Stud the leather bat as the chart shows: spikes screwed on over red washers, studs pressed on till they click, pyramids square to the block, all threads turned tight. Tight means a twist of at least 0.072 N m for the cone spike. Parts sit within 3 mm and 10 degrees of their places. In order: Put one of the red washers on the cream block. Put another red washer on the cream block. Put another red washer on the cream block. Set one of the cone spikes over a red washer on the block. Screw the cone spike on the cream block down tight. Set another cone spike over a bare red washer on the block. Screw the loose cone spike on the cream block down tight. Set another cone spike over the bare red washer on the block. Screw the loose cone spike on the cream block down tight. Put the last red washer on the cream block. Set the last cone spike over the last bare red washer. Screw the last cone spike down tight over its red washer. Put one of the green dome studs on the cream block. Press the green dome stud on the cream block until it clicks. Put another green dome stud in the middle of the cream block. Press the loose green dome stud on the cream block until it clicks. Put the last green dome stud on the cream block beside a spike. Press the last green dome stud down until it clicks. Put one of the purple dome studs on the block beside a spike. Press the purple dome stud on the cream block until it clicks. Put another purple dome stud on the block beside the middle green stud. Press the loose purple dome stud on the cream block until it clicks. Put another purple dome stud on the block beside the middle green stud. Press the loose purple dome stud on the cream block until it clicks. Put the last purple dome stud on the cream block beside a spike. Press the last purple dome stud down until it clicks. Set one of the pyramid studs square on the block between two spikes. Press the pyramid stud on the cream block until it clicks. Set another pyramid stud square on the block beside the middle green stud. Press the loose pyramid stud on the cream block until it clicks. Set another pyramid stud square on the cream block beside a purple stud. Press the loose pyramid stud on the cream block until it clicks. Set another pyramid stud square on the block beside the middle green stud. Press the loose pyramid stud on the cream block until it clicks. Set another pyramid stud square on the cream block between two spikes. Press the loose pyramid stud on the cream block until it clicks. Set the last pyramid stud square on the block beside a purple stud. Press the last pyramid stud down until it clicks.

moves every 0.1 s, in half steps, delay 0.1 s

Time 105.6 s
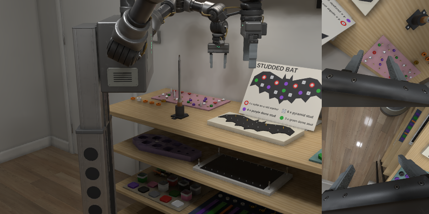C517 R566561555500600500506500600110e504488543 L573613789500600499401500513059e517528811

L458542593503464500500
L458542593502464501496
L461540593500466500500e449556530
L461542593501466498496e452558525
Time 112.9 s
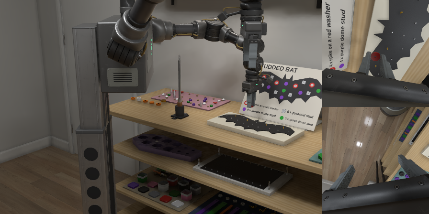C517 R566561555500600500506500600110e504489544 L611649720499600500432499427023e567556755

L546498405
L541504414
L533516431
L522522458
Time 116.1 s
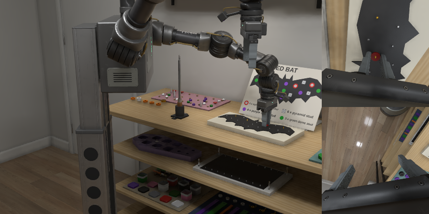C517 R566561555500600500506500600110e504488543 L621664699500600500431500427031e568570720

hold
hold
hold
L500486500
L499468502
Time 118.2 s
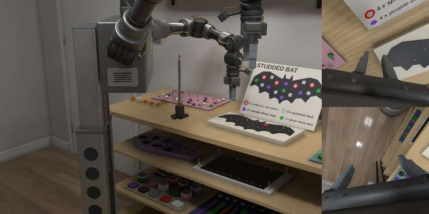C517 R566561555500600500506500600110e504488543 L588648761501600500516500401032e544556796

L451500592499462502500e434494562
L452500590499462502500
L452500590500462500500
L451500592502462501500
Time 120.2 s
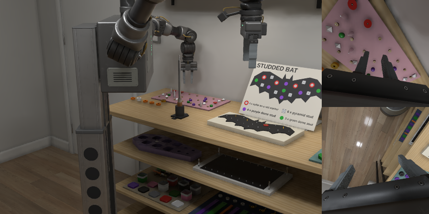C517 R566561555500600500506500600110e504488543 L535648861500600499600500504032e493557823

L463526571503470500500
L473544553503478500500
L485546530500488500500e533522489
L495534512500496500500e519514493
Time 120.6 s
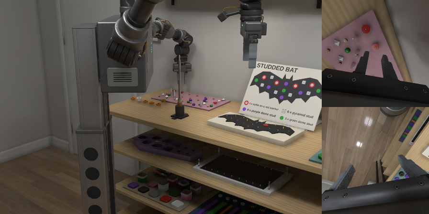C517 R566561555500600500506500600110e504488543 L530656870500600499598500518032e500562821

L502518501e505506497
hold
hold
hold
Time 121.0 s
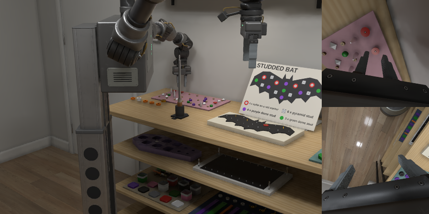C517 R566561555500600500506500600110e504488543 L530658871500600500598500518032e501563821

L500510500
L501522498
L500532497
L500536497
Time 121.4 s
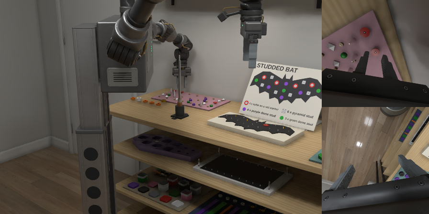C517 R566561555500600500506500600110e504488543 L531662870500600500598500518032e502565821

L500530500
L501520498
hold
hold
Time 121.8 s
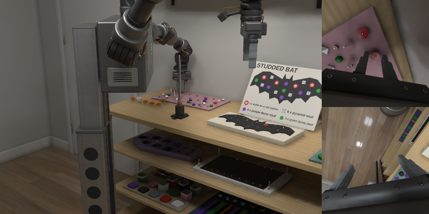C517 R566561555500600500506500600110e504488543 L531667870500600500598500518032e503568820

hold
L499500502500500500487
hold
L500500500
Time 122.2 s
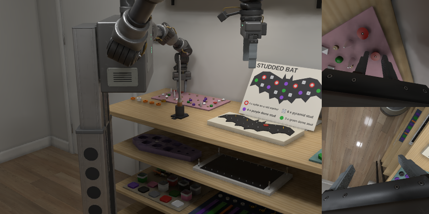C517 R566561555500600500506500600110e504488543 L531667870500600500598500518031e503568820

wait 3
L500500500500500500495
hold
hold
L500486500
L500468500
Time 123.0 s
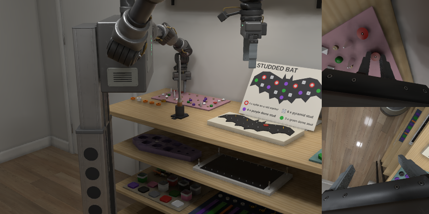C517 R566561555500600500506500600110e504488543 L531666870500600500598500518023e503567820

L501444498
L503430490500498500500
L513430466
L526440438
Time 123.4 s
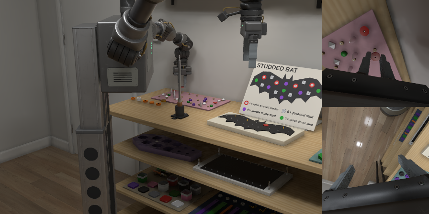C517 R566561555500600500506500600110e504488543 L532653868500600500598500519023e496559822

L537464416
L545486404
L547498401
L547500401
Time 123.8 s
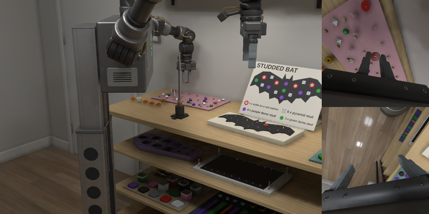C517 R566561555500600500506500600110e504488543 L540648851500600501598500519023e490557824

L547502398
L546500400
L546500400
L547500401
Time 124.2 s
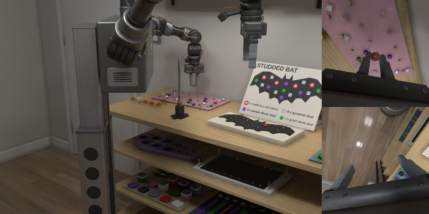C517 R566561555500600500506500600110e504488543 L551648828500600501598500519023e495557823

Re500500500 L547500401e550496487
L547500401e555492484
L547498401
L544500401
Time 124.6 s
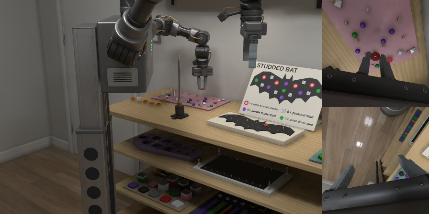C517 R566561555500600500506500600110e504488543 L560648809500600500598500519023e507556820

L546500400
L544500401
L546500403
L547500401
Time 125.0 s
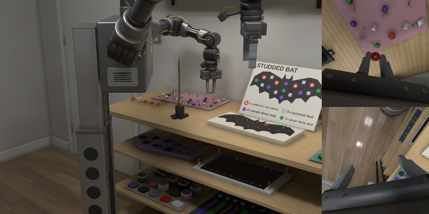C517 R566561555500600500506500600110e504488543 L571648786500600500598500519023e522557813

L546500403e575498451
L546500400500502500500
L544500401e576490438
L546500403e577486431
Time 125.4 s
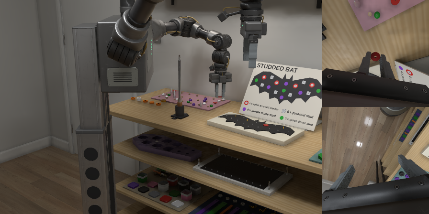C517 R566561555500600500506500600110e504488543 L579648767500600500598500518023e538557801

L549498402
L547498401
L546500400
L546500400e561494413
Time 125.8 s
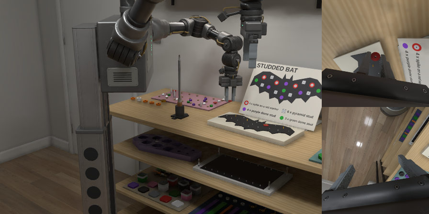C517 R566561555500600500506500600110e504488543 L590648744500600500598500518023e553556785

L544500401e558482407
L546498403
L541504414
L531514429
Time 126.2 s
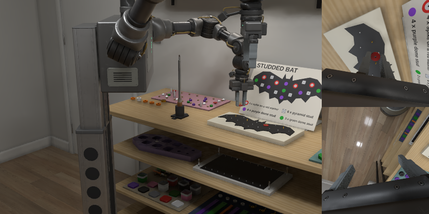C517 R566561555500600500506500600110e504488543 L600649724499600500598500518023e564555765

L521522457
L510524479
L502516494
hold
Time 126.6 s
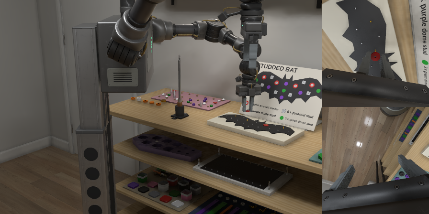C517 R566561555500600500506500600110e504488543 L603653717500600500598500518023e566558758

hold
L500500500
hold
L500510500
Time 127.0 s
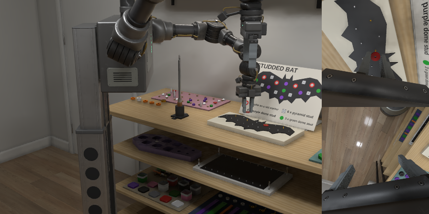C517 R566561555500600500506500600110e504488543 L603653717500600500598500518023e566558758

L500520500
L501530498
L501534498
L500528500
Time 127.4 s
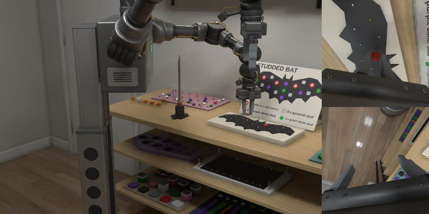C517 R566561555500600500506500600110e504488543 L603659717500600500598500518023e566562757

L499520502
L498514499
L498510499
hold
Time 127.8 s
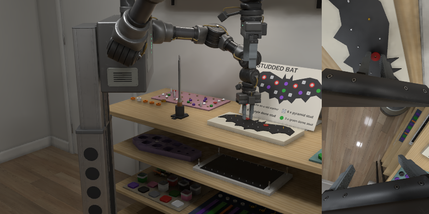C517 R566561555500600500506500600110e504488543 L603662717500600500598500518023e566564756

L500502500
hold
hold
L500502500
L500504500
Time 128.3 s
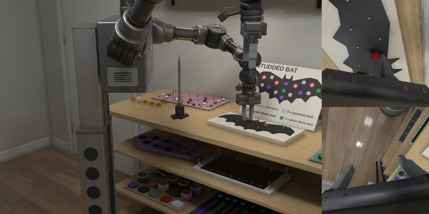C517 R566561555500600500506500600110e504488543 L603663717500600500598500518023e566565756

L500506500
L500506500
hold
hold
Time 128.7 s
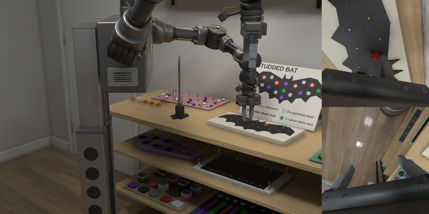C517 R566561555500600500506500600110e504488543 L603664717500600500598500518023e566565756

hold
L500500500500500500510
L500500500500500500509
hold
hold
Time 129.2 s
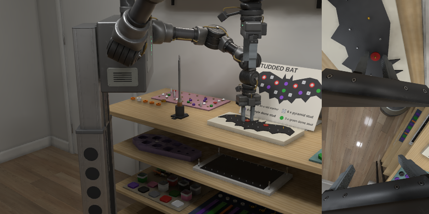C517 R566561555500600500506500600110e504488543 L603664717500600500598500518032e566566756

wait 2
L500486500
L500468500
L498444506500498500500e500460516
L490432518500494500500e497450529
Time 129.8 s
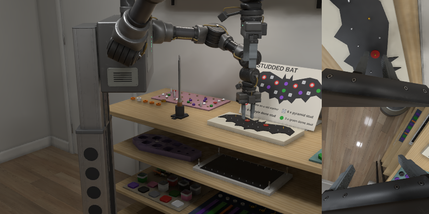C517 R566561555500600500506500600110e504488543 L602655718500600500598500519032e566561757

L475440547500486500500
L462460575500478500500
L452482593499474502500
L450494599499472502500
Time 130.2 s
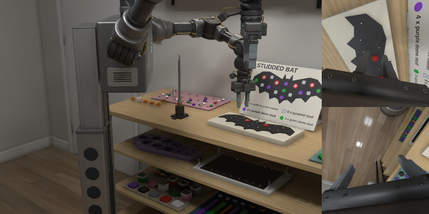C517 R566561555500600500506500600110e504488543 L596648731500600500595500532032e560555773

L449500601500470500500
L450500596500472500500
Re499500502 L450500596500472500500e437494580
L447500599500472503500
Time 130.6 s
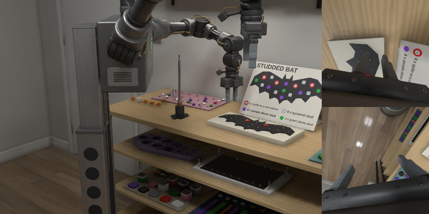C517 R566561555500600500506500600110e504488543 L583648755501600500584499554032e547555793

L450500599499472502500
L450500599500472500500
L448500598502470501500
L450500596502470501500
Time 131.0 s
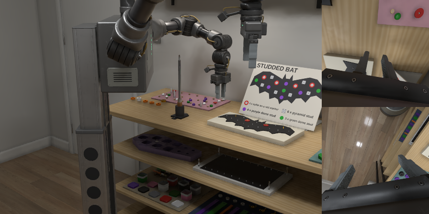C517 R566561555500600500506500600110e504488543 L574648773500600500573500569032e530555807

L450500596500472500500
L448500598500472500500
L450500599500472500500
L451500598500472500500
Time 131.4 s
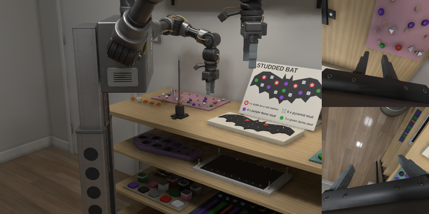C517 R566561555500600500506500600110e504488543 L562648797500600500554500584032e513556817

L451500598500472500500
L448500598502472501500
L450500596502472501500
L450500596500472500500
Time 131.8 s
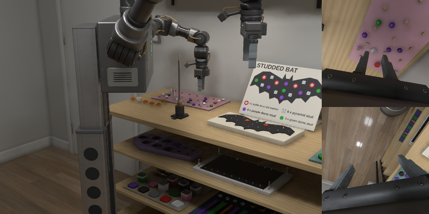C517 R566561555500600500506500600110e504488543 L553648815500600500538500592032e497556822

L450500599501470498500
L450500599503470500500
L448498598502472501500
L448498598500472500500
